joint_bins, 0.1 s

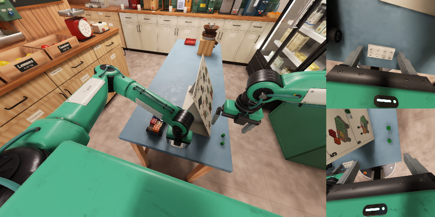R joints 120 43 -118 128 -76 72 -99, 439 -168 173, 0 0 -100, -6 -100 0, 110. L joints 82 21 -104 125 74 -81 107, 370 21 15, 0 0 -100, 2 -100 0, 84. Torso joints 566. Base. Head 17 50. Camera 129 22 572, 61 19 -77, 30 -95 0

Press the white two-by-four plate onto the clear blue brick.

128 128 128 128 128 128 128 255 128 128 128 128 128 128 128 110 128 128 128 128 128 128
